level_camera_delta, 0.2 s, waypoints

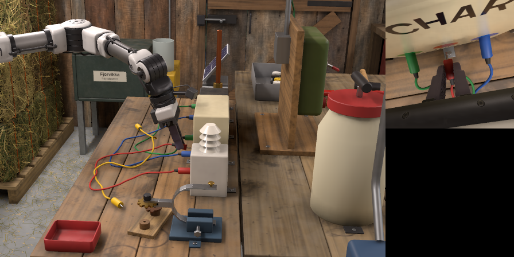R -29 550 1354, 33 94 -2, -6 -1 -100, 14. Camera 605, 0 35 94, 100 -1 0

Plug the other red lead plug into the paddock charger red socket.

R505500498500500500486
